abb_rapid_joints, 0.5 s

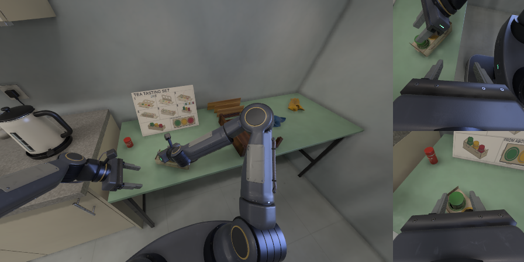R joints 6 48 39 116 45 -40 104, 539 16 93, 73 33 -59, 42 -91 0, 53. L joints 8 10 1 118 27 54 71, 377 134 158, 6 -67 -74, -100 -9 0, 75. Torso joints 432. Camera 52 -23 671, 70 -21 -69, -29 -96 0
T_ROB_R: MoveAbsJ [6.2,47.8,38.6,115.8,45.5,-40.4,104.1], vmax, fine, tool0;
T_ROB_R: g_MoveTo 53.4;
T_ROB_L: MoveAbsJ [7.6,9.9,1.3,118.1,27.3,54.1,71.3], vmax, fine, tool0;
T_ROB_L: g_MoveTo 74.8;
Set_torso [432.4];

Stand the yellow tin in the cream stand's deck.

T_ROB_R: MoveAbsJ [17.6,37.4,38.4,122.8,45.1,-40.8,110.2], vmax, fine, tool0;
T_ROB_R: g_MoveTo 75.4;
